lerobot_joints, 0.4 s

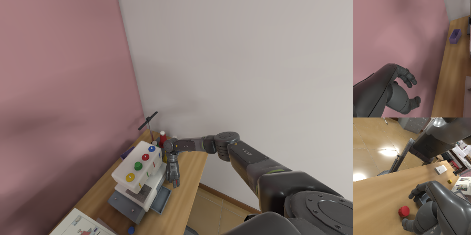R joints 58 21 -96 62 -77 82 52, 359 -124 47, 0 0 -100, -96 26 0, 49, tips 15 15 124, 24 79 125, 6 79 125, -10 40 66, -21 39 60. L joints 85 124 -84 126 92 -53 3, 251 501 382, 0 0 -100, -100 0 0, 28, tips 16 -25 124, 24 -68 125, 7 -68 125, -10 -40 66, -21 -39 59. Torso joints 399. Base. Camera 70 -26 781, 72 -26 -64, -33 -94 0
{"right_j1.pos": 57.9, "right_j2.pos": 20.8, "right_j3.pos": -95.8, "right_j4.pos": 61.8, "right_j5.pos": -77.5, "right_j6.pos": 82.1, "right_j7.pos": 52.3, "right_grip.pos": 51, "right_thumb_x.pos": 14.7, "right_thumb_y.pos": 14.7, "right_thumb_z.pos": 124.2, "right_index_x.pos": 23.7, "right_index_y.pos": 78.5, "right_index_z.pos": 125.4, "right_middle_x.pos": 6.0, "right_middle_y.pos": 78.7, "right_middle_z.pos": 124.7, "right_ring_x.pos": -10.0, "right_ring_y.pos": 39.9, "right_ring_z.pos": 66.0, "right_little_x.pos": -21.3, "right_little_y.pos": 38.9, "right_little_z.pos": 59.9, "left_j1.pos": 84.8, "left_j2.pos": 124.2, "left_j3.pos": -83.8, "left_j4.pos": 126.2, "left_j5.pos": 91.7, "left_j6.pos": -52.7, "left_j7.pos": 3.0, "left_grip.pos": 29, "left_thumb_x.pos": 15.5, "left_thumb_y.pos": -25.2, "left_thumb_z.pos": 124.0, "left_index_x.pos": 24.0, "left_index_y.pos": -67.7, "left_index_z.pos": 125.1, "left_middle_x.pos": 6.7, "left_middle_y.pos": -68.1, "left_middle_z.pos": 125.2, "left_ring_x.pos": -9.7, "left_ring_y.pos": -40.3, "left_ring_z.pos": 66.1, "left_little_x.pos": -21.1, "left_little_y.pos": -39.2, "left_little_z.pos": 59.4, "t1.pos": 398.9, "forward.pos": 0.0, "left.pos": 0.0, "turn_left.pos": 0.0}

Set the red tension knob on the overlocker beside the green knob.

{"right_j1.pos": 57.2, "right_j2.pos": 19.9, "right_j3.pos": -95.9, "right_j4.pos": 59.8, "right_j5.pos": -77.7, "right_j6.pos": 81.6, "right_j7.pos": 51.3, "right_grip.pos": 42, "right_thumb_x.pos": 14.7, "right_thumb_y.pos": 19.7, "right_thumb_z.pos": 124.2, "right_index_x.pos": 23.7, "right_index_y.pos": 73.5, "right_index_z.pos": 125.4, "right_middle_x.pos": 6.0, "right_middle_y.pos": 74.7, "right_middle_z.pos": 125.7, "right_ring_x.pos": -10.0, "right_ring_y.pos": 39.9, "right_ring_z.pos": 66.2, "right_little_x.pos": -21.7, "right_little_y.pos": 39.5, "right_little_z.pos": 59.3, "left_j1.pos": 84.8, "left_j2.pos": 124.2, "left_j3.pos": -83.8, "left_j4.pos": 126.2, "left_j5.pos": 91.7, "left_j6.pos": -52.7, "left_j7.pos": 3.0, "left_grip.pos": 29, "left_thumb_x.pos": 15.7, "left_thumb_y.pos": -25.0, "left_thumb_z.pos": 124.1, "left_index_x.pos": 23.9, "left_index_y.pos": -67.2, "left_index_z.pos": 125.0, "left_middle_x.pos": 6.7, "left_middle_y.pos": -67.6, "left_middle_z.pos": 124.7, "left_ring_x.pos": -9.8, "left_ring_y.pos": -40.5, "left_ring_z.pos": 65.5, "left_little_x.pos": -20.8, "left_little_y.pos": -39.2, "left_little_z.pos": 59.4, "t1.pos": 398.9, "forward.pos": -0.1, "left.pos": -0.1, "turn_left.pos": 0.0}
